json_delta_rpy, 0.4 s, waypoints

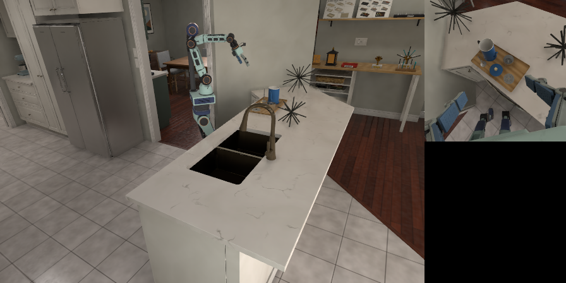R 385 -145 1352, 50 7 -86, 14 -99 0, 138. Base. Camera -400 -2555 1852, 16 88 -45, 98 -20 -5

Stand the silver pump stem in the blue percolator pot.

{"arm": {"position": {"x": -0.3, "y": -1.0, "z": 0.0}}, "base": {"forward": 78.2, "left": 37.5, "turn_left": -4.7}}
